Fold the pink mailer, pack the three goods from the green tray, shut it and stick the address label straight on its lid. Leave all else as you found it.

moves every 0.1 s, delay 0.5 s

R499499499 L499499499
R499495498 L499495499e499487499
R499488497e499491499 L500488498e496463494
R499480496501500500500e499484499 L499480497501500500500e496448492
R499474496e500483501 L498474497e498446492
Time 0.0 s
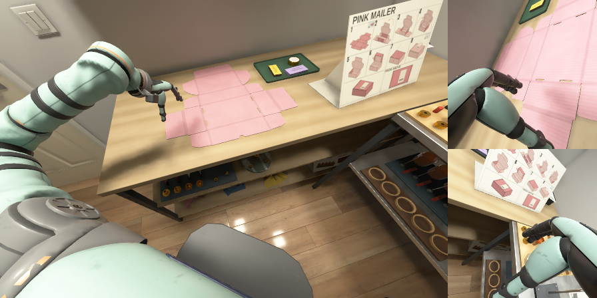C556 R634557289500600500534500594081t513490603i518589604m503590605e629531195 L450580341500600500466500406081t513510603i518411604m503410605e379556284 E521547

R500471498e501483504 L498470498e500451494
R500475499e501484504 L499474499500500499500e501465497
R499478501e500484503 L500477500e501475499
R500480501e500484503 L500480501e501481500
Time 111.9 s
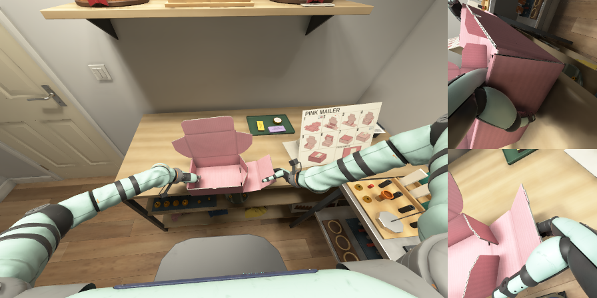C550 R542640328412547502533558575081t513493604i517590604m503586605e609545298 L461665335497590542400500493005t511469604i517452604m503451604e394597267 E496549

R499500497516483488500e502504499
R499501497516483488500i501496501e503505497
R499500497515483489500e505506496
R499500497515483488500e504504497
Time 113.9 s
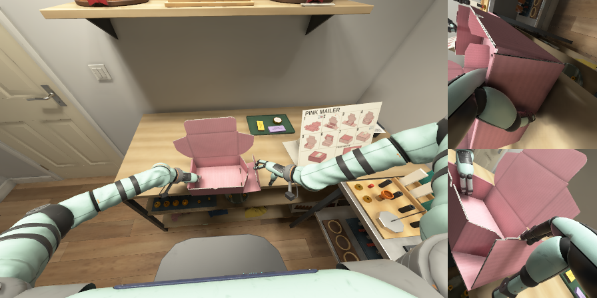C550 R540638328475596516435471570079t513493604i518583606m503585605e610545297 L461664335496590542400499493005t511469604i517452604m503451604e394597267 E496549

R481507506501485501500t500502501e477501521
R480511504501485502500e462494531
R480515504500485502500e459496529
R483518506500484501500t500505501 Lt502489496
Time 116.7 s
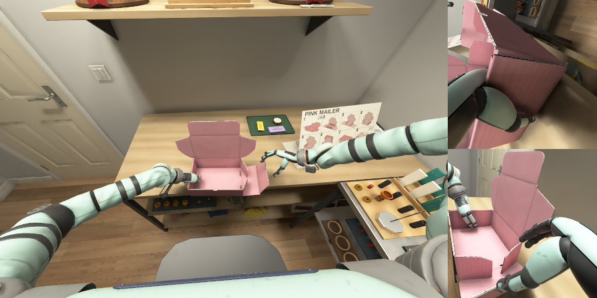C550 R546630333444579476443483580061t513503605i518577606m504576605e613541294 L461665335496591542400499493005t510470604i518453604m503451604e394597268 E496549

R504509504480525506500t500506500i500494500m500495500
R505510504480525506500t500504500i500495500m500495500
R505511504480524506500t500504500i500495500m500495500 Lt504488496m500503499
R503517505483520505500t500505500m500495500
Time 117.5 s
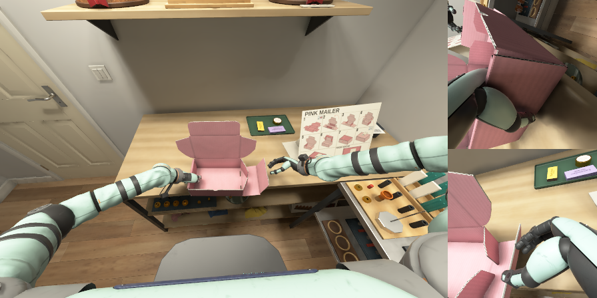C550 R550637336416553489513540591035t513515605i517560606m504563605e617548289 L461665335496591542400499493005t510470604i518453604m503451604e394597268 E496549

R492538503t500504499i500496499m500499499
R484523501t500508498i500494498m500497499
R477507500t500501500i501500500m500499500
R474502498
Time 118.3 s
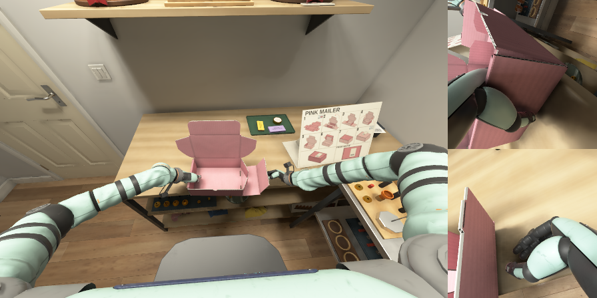C550 R546663339411546499529558576012t513527604i517550605m504552604e607568296 L461665335495591542400498493005t511470604i518453604m503452604e394597267 E496549

R488483498m500501500
R487482498t501498500m500499500 Lt503490497
R484484498
R482486498t502497501 L500502499500499503500
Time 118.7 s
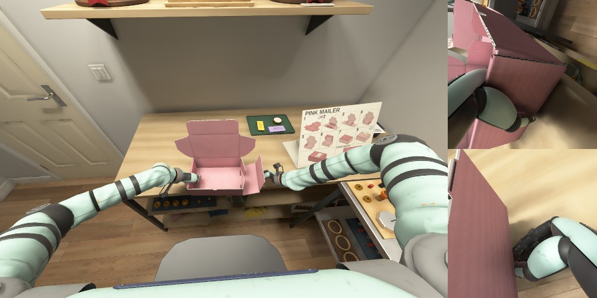C550 R536663338412547499530558576013t513527605i518552605m504551605e599567303 L461665335496591542400499493005t511470604i518453604m503452604e394597267 E496549

R482488499 Lt501492498m501505498
R487492499
hold
hold
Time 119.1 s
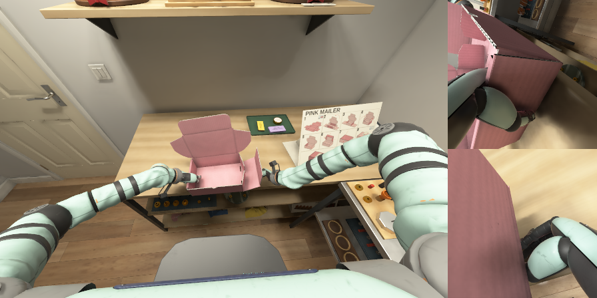C550 R530657337411546499530558576014t512527604i518552605m503554606e596561306 L462665335499590543400502494005t512468603i518450604m503450604e394597267 E496549

Rt502495501
R497498499 Lt500491496i500511497m500507497
R501502500t503494501 Lt501484493i499515495m500509496
R505507500t503494500 Lt501484493i499516495
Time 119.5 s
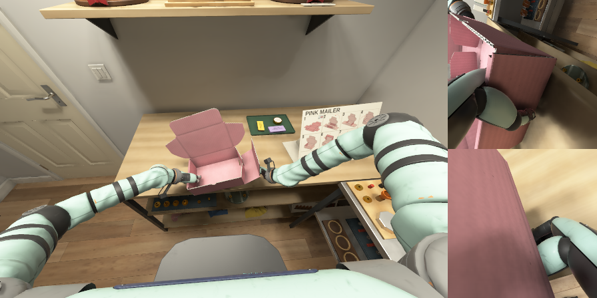C550 R525653337411546499529558576013t512528604i518552605m503553606e592558309 L462664335501589545400504495006t513467603i518448605m503450604e393597266 E496549

R508509501 Lm501509496
R509509501
R510509502t501498500
R511509502t501500500 Lt501483493i500516494
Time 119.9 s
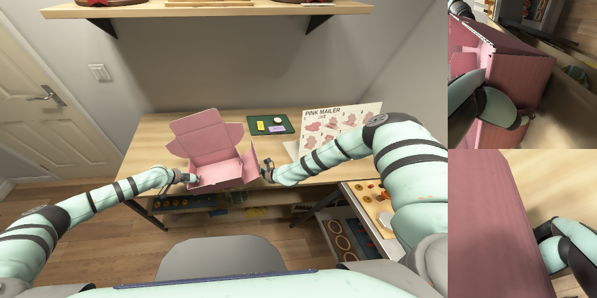C550 R525654337411546499529558576013t512527605i518552605m503553606e591558309 L462664335502589545400504495005t513467603i518448604m503450604e393597266 E496549

R512508502t500501500
R513507502t500502500
R512505502t499503500
R512504503
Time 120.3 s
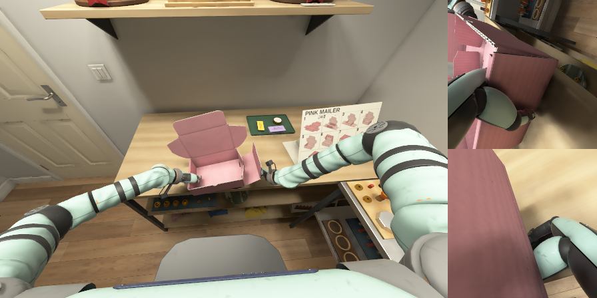C550 R528658338411546499529558576018t514523605i518552605m503553606e593562307 L462665335499590544400501494004t512467603i517450605m504451604e393597267 E496549

R512503502t499502500 Lt501481492i498513495
R511501502t499501500m500501500 Lt501485494i499510496m500505497
Lt500495498i500503499m500502499
R502500500m500504501 Lt500501500i501500500m500499500
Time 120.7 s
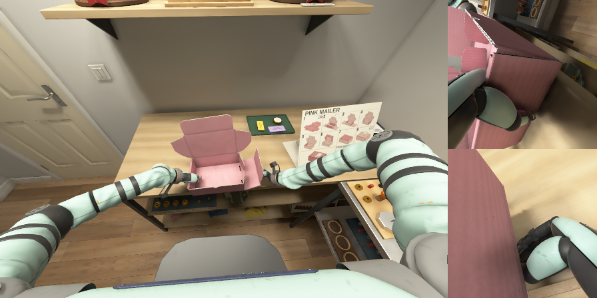C550 R534662339412547499529558576017t514524605i518552605m503553606e597566304 L461665335497590543400500493004t512469604i518452605m504452604e394597267 E496549

Lt500501500i500499500m500499500
Rm500505501 Lt500502500i500498500m500498500
Rm499506502 Lt500502500i500497500m500498500
Rm499507502 Lt501506500i501493500m500494500
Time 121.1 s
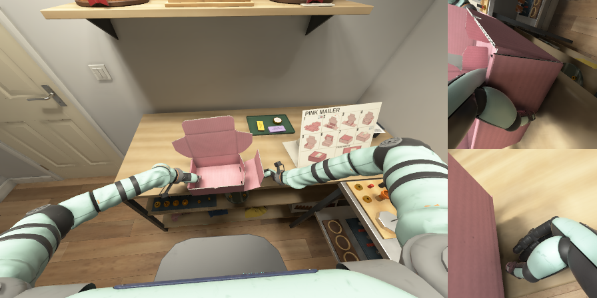C550 R538663341412547499530558576013t513526604i518552605m504550605e601569301 L461665335496590543400499493004t511469604i518452605m504452604e394597267 E496549

Lt501509501i500490501m500493501
Rm499508502 Lt502510500i500489501m500494501
Lt501508500i499489501
Rm499508502 Lt501506500i500489501
Lt501503500i500490501
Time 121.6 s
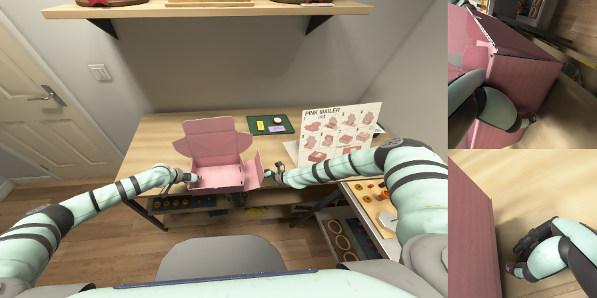C550 R539663341412547499530558576013t513526605i518552605m504550604e602569300 L461665335496590543400499493009t511472604i518450605m504449604e394597268 E496549

Rm499509502 L501499498m500499501
L501484491t500494500i500498501m500501500
R500500499m499510503 L501466483t500485498i500507499m500503499
Rm499511503 L502458479t501478495i500515497m500506498
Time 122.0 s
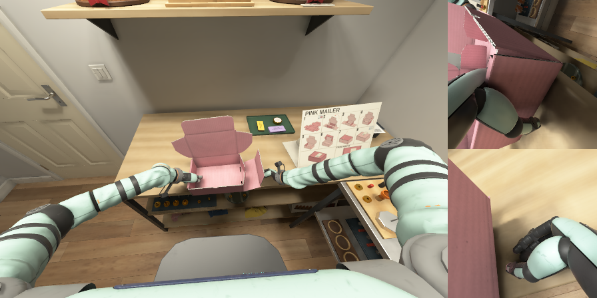C550 R539663341412547499530558576013t513526605i518552605m504550604e602569301 L461665335496590543400499493025t513482604i518445604m504443605e394597268 E496549

L504459480t502478493i500514496m500506498
Rm499511503 L510469490498499500500t501491497i500506499m500502499
L516481502496498500500t499506502i500497501m500496501
Rm499510503 L522491510495498500500t498517503i500489502m500489502
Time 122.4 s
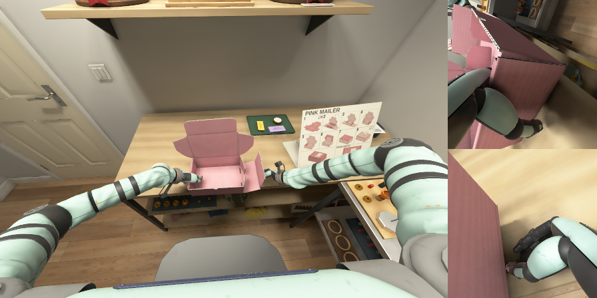C550 R539663341412547499530558576013t513526604i518552605m504550604e602569300 L462662334496590543400499493031t514483604i517437605m504442605e393596266 E496549

L525495513495498501500t498514503i500493502m500494502
L525497515494498501500t499515502i500490501m500492501
L524497515494497501500t500506501i500498500m500499500
L524497514495497501500t500509500i500494500m500494500
